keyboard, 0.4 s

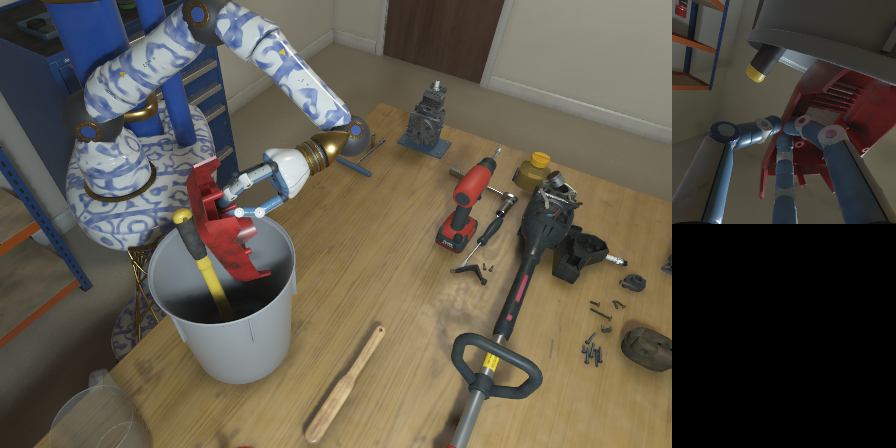R -167 514 514, -82 15 -55, 53 -14 -83, 1, tips 0 -11 144, 5 3 145, -7 5 146. Camera 850, 2 74 68, 100 -3 0

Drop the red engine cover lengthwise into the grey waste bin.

> d1 r2 z18 thumb 0 -13 2 index 14 9 1 middle -12 6 1
